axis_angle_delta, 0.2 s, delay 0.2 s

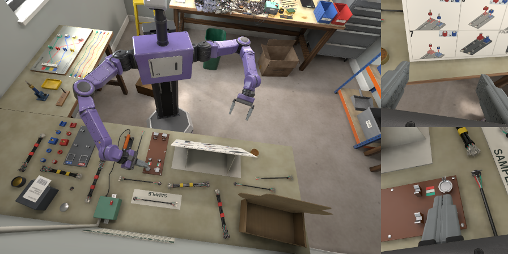R 649 -214 84, 25 69 -68, 94 -35 0, 0. L 492 371 179, 65 -46 -60, -58 -82 0, 94. Base. Camera 964 -84 1057, -45 15 -88, 22 97 6

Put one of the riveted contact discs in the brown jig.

right position: 0.2 0.2 -0.8; rotation: 0.35 -0.13 0.93 0.5
left position: 0.0 0.0 0.0
base: 0.0 0.0 0.0
